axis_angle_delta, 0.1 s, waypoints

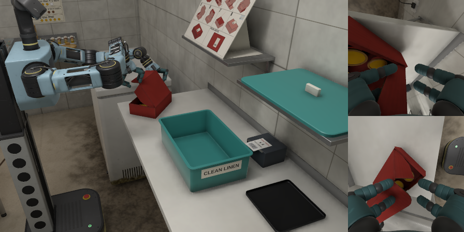R 491 -3 1023, 31 0 -95, -95 0 -31, 41, tips 19 -29 113, 19 28 113, -19 28 113, -19 -28 113. L 680 124 948, 47 -43 -77, 88 26 39, 28, tips 18 22 109, 19 -22 109, -19 -22 109, -19 22 109. Base. Camera 232 -1380 1602, 28 83 -48, 94 -33 -1

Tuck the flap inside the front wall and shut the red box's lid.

right position: -0.1 0.1 0.0; rotation: 0.90 0.23 -0.38 0.4; gripper: 4.1; thumb: 0.0 0.0 0.0; index: 0.0 0.0 -0.1; middle: 0.0 0.0 0.0; ring: 0.0 0.0 0.0
left position: 1.6 -3.9 -1.9; rotation: 0.95 -0.29 -0.08 1.9; gripper: 2.8; thumb: 0.0 0.1 0.0; index: 0.0 0.0 0.0; middle: 0.0 0.1 0.0; ring: 0.0 0.0 0.0
base: 0.0 0.0 0.0
